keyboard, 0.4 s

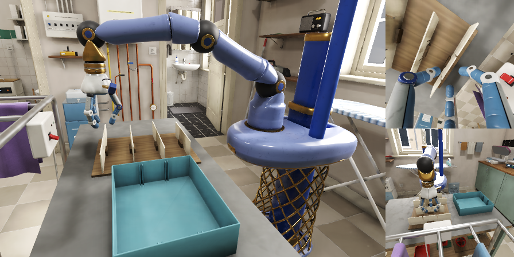R -282 226 659, 0 100 -1, -95 0 -31, 42, tips 0 -29 146, 25 15 146, -25 15 146. Base. Camera 353, 1 34 94, 100 -3 0

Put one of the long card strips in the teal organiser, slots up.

> a5 f16 w4 x9 thumb 0 4 0 index -4 -3 0 middle 4 -2 0
